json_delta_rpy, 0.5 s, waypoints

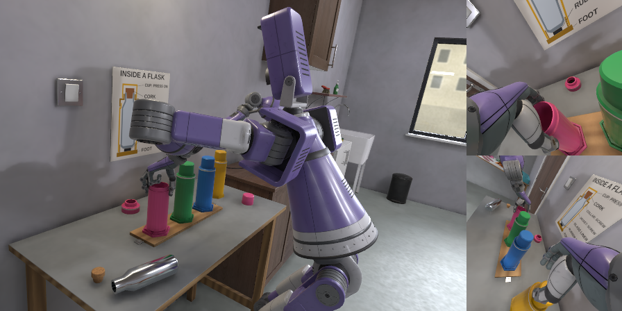R 446 -240 296, 0 0 -100, 54 84 0, 47, tips 15 16 124, 24 78 125, 6 78 125, -10 41 66. L 444 199 167, -1 0 -100, -93 -36 1, 65, tips 16 -7 125, 23 -86 126, 6 -87 125, -9 -41 58. Base. Camera -240 931 571, 47 -85 -24, -85 -51 13

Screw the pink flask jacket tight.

{"right": {"position": {"x": -0.2, "y": 1.0, "z": 0.1}, "rotation": {"roll": 0.0, "pitch": -0.1, "yaw": -0.4}, "grip": 0.48, "thumb": {"thumb_x": 0.1, "thumb_y": -0.2, "thumb_z": 0.0}, "index": {"index_x": 0.2, "index_y": -0.8, "index_z": 0.0}, "middle": {"middle_x": 0.2, "middle_y": -0.7, "middle_z": 0.0}, "ring": {"ring_x": 0.0, "ring_y": 0.1, "ring_z": -0.5}}, "left": {"position": {"x": 0.0, "y": 0.0, "z": -2.0}, "rotation": {"roll": -0.5, "pitch": -0.2, "yaw": -53.4}, "grip": 0.52, "thumb": {"thumb_x": -1.4, "thumb_y": -27.8, "thumb_z": -3.5}, "index": {"index_x": -0.8, "index_y": 13.0, "index_z": -0.4}, "middle": {"middle_x": -0.2, "middle_y": 14.4, "middle_z": -2.1}, "ring": {"ring_x": -0.9, "ring_y": -2.2, "ring_z": -2.6}}, "base": {"forward": 0.0, "left": -0.2, "turn_left": 0.0}}
